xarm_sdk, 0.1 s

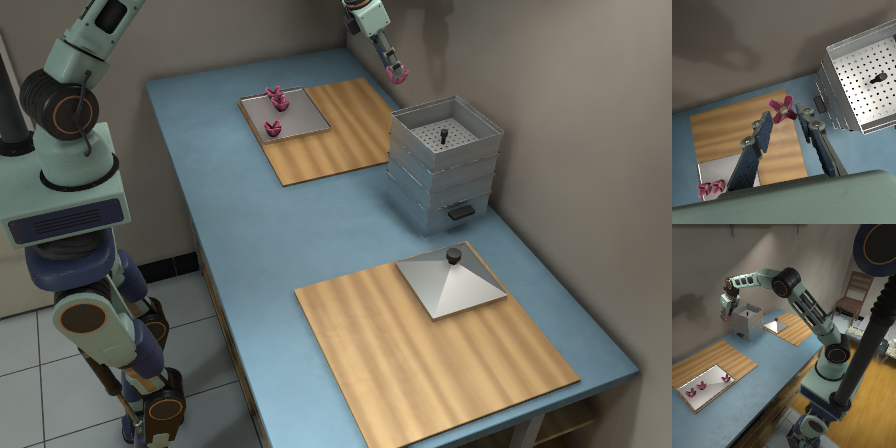R 744 85 1130, 45 0 -89, -1 -100 0, 43. Base. Camera 118 -1148 1822, 28 71 -65, 93 -37 0
arm.set_servo_cartesian([744.0, 85.5, 1130.4, -179.8, -26.9, -0.6])
arm.set_gripper_position(262)
base.move(0.0, 0.0, 0.0)

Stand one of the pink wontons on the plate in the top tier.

arm.set_servo_cartesian([761.7, 37.6, 1150.4, -179.8, -26.9, 1.4])
arm.set_gripper_position(246)
base.move(-0.1, 0.1, 0.0)
